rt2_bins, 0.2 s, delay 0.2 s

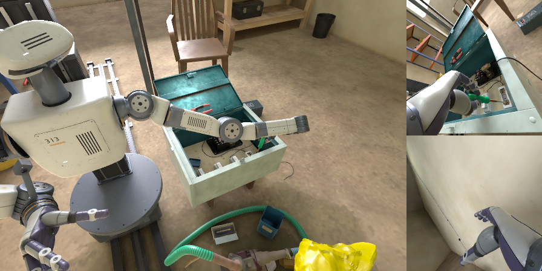R 498 53 820, 46 89 1, 81 -43 41, 96, tips 15 -12 123, 21 106 124, 4 106 125, -13 107 122, -28 104 102. L 148 764 410, -6 -26 -96, 96 26 -13, 9, tips 15 -33 125, 23 -55 124, 6 -60 126, -10 -43 56, -22 -41 51. Base. Camera 702 199 1200, -65 27 -71, 41 91 -2

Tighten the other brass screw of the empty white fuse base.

0 128 128 128 128 128 128 0 128 128 128 128 128 128 128 128 128 128 128 128 128 128 128 128 128 129 128 128 128 255 128 128 128 128 128 128 128 128 128 128 128 128 128 128 128 128 128 128
